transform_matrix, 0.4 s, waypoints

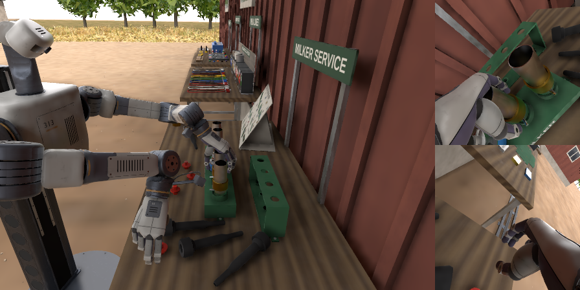R 540 -217 100, -11 -2 -99, 19 -98 0, 36, tips 15 21 125, 24 72 126, 6 72 125, -10 40 66, -22 39 59. L 613 179 129, 1 1 -100, -100 1 -1, 65, tips 15 -7 124, 21 -86 126, 3 -87 126, -13 -87 122, -28 -89 109. Base. Camera 797 -680 641, -20 88 -43, 97 22 1
right matrix: 0.976 0.188 -0.110 0.540 0.187 -0.982 -0.021 -0.217 -0.112 -0.001 -0.994 0.100; gripper: 0.036; thumb: 0.015 0.021 0.125; index: 0.024 0.072 0.126; middle: 0.006 0.072 0.125; ring: -0.010 0.040 0.066; little: -0.022 0.039 0.059
left matrix: -0.008 -1.000 0.014 0.613 -1.000 0.008 0.010 0.179 -0.010 -0.014 -1.000 0.129; gripper: 0.065; thumb: 0.015 -0.007 0.124; index: 0.021 -0.086 0.126; middle: 0.003 -0.087 0.126; ring: -0.013 -0.087 0.122; little: -0.028 -0.089 0.109
base: 0.000 0.000 0.000

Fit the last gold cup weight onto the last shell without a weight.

right matrix: 0.976 0.188 -0.110 0.540 0.187 -0.982 -0.020 -0.217 -0.112 -0.001 -0.994 0.100; thumb: 0.015 0.021 0.124; little: -0.021 0.039 0.059
left matrix: -0.008 -1.000 0.014 0.613 -1.000 0.008 0.010 0.180 -0.010 -0.014 -1.000 0.152; thumb: 0.015 -0.007 0.125; index: 0.022 -0.086 0.126; middle: 0.004 -0.086 0.126
